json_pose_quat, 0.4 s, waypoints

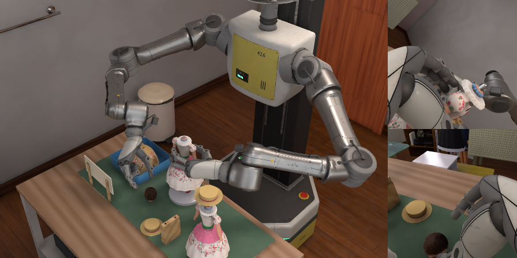R 711 22 87, -4 57 -82, 100 6 0, 37, tips 13 14 134, 16 87 136, 7 47 80, -11 43 71. L 607 119 212, -29 -95 -7, -96 30 0, 58, tips 13 -14 133, 26 -88 135, 7 -88 135, -11 -43 71. Base. Camera 1463 1016 1239, -56 -56 -61, -70 71 -1
{"right": {"position": [0.711, 0.022, 0.087], "rotation": [0.217, -0.656, -0.694, -0.203], "gripper": 0.037, "thumb": [0.013, 0.014, 0.134], "index": [0.016, 0.087, 0.136], "middle": [0.007, 0.047, 0.080], "ring": [-0.011, 0.043, 0.071]}, "left": {"position": [0.607, 0.119, 0.212], "rotation": [0.549, 0.433, -0.588, 0.406], "gripper": 0.058, "thumb": [0.013, -0.014, 0.133], "index": [0.026, -0.088, 0.135], "middle": [0.007, -0.088, 0.135], "ring": [-0.011, -0.043, 0.071]}, "base": [0.000, 0.000, 0.000]}

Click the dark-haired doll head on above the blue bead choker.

{"right": {"position": [0.710, 0.046, 0.038], "rotation": [0.216, -0.655, -0.694, -0.206], "gripper": 0.038, "thumb": [0.013, 0.013, 0.134], "index": [0.016, 0.088, 0.136]}, "left": {"thumb": [0.013, -0.013, 0.133]}}
